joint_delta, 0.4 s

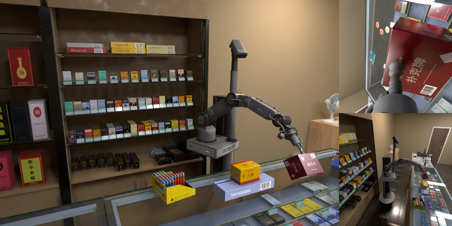R joints -81 51 -7 58 -4 25 -102, 243 741 1138, 26 68 -69, 17 -73 -66, 0. Torso joints 581. Base. Camera 1416 1057 1555, -66 -73 -19, -74 67 -1

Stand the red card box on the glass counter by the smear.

R415442395696481264576500 B500500500
